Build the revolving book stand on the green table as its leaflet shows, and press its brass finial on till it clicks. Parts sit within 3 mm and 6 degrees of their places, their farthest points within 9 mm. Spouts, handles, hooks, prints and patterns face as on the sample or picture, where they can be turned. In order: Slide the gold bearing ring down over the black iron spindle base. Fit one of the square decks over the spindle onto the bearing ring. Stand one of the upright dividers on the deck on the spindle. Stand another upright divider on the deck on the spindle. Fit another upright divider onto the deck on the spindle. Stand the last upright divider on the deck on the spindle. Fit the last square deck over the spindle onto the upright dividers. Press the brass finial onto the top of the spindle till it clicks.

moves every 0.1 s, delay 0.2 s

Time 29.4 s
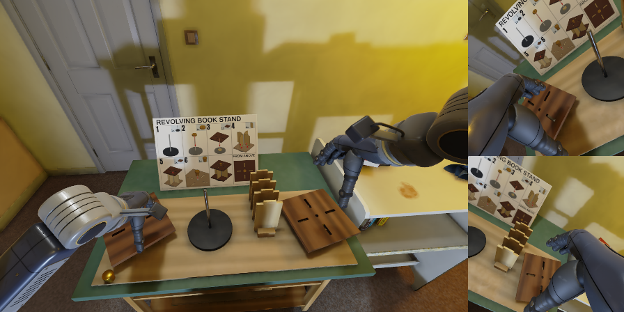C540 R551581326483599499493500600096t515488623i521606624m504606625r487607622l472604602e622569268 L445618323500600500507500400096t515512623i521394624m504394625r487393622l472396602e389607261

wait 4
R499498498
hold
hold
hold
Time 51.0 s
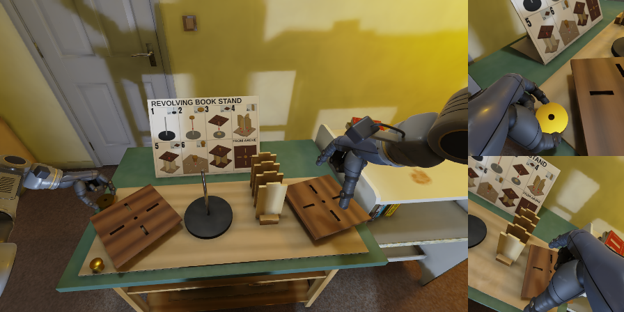C540 R551581326483599499493500600072t515488623i515605624m506544574r490540567l478539560e623569267 L393637361545587478456500410033t513488624i517427625m506455563r490458556l478459551e394591284

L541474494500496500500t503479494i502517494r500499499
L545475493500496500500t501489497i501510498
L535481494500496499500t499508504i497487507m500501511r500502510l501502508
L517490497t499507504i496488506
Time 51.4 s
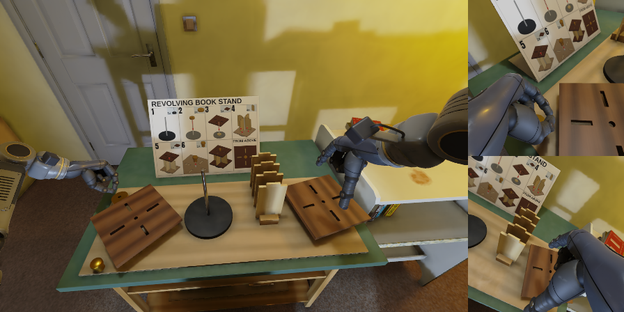C540 R551581326483599499493500600072t515488623i515605624m506544574r490540567l478539560e623569267 L407626360546587481461500408000t516462620i519452619m506455563r490458556l478459551e390597275

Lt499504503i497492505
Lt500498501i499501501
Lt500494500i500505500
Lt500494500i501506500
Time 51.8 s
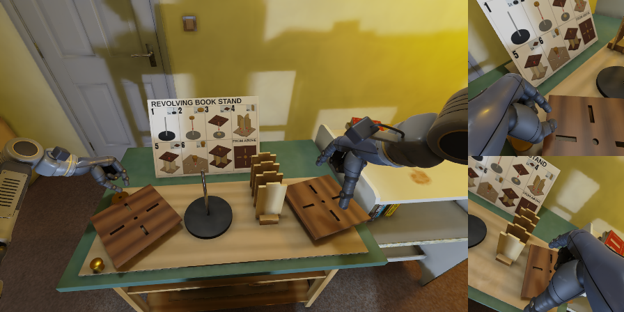C540 R551581326483599499493500600072t515488623i515605624m506544574r490540567l478539560e622569267 L414622360547587482464500407004t515468624i516441626m506457574r490460566l479461559e391600272

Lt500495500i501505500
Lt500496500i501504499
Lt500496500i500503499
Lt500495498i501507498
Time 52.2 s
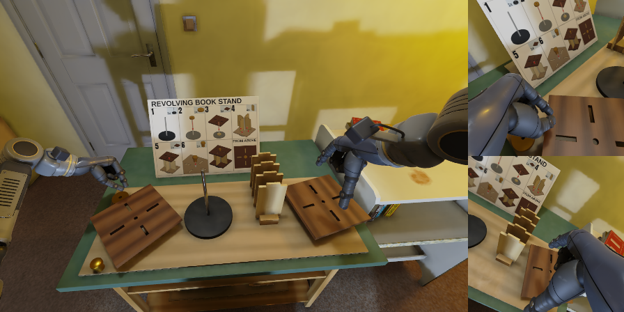C540 R551581326483599499493500600072t515488623i515605624m506544574r490540567l478539560e622569267 L414622360547586482464500407000t515461624i517447626m506456574r490460566l479461559e391600272

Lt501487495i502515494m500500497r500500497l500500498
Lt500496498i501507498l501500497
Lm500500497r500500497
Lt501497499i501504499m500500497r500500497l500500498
